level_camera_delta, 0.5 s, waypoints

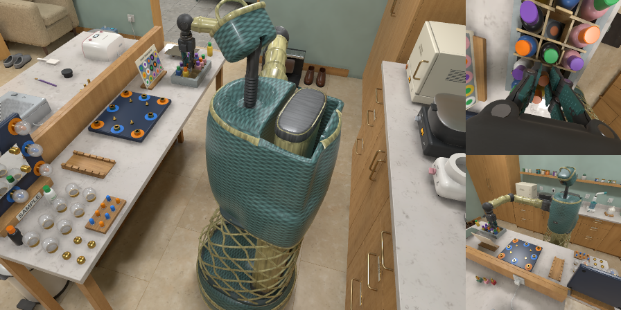R -230 917 1660, 0 100 0, 96 0 -29, 18. Base. Camera 1015, 2 70 71, 100 -2 0

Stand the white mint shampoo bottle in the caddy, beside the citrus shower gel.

R500493500500500500512 B500500500
